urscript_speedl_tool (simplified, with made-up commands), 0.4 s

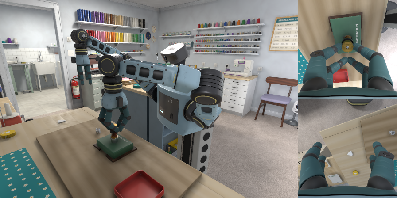R -344 175 864, 0 100 0, 46 0 -89, 112, tips 19 -66 131, 19 66 131, -19 66 131, -19 -66 131. L -116 276 523, 0 100 0, 79 0 61, 19, tips 19 18 130, 19 -18 130, -19 -5 127, -19 6 127. Base. Camera 384, 0 31 95, 100 -1 0

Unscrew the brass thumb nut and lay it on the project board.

right: speedl(in_tool([0.000, 0.000, 0.000, 0.00, 0.00, 0.00]), a=5)
right: rq_move(0)
right: set_thumb([0.000, 0.000, 0.000])
right: set_index([0.000, 0.000, 0.000])
right: set_middle([0.000, 0.000, 0.000])
right: set_ring([0.000, 0.000, 0.000])
left: speedl(in_tool([-0.001, 0.006, 0.000, 0.00, 0.00, -0.30]), a=5)
left: rq_move(247)
left: set_thumb([0.000, -0.027, -0.021])
left: set_index([0.000, 0.033, -0.038])
left: set_middle([0.000, 0.029, -0.030])
left: set_ring([0.000, -0.028, -0.032])
set_base([0.000, 0.000, 0.000])
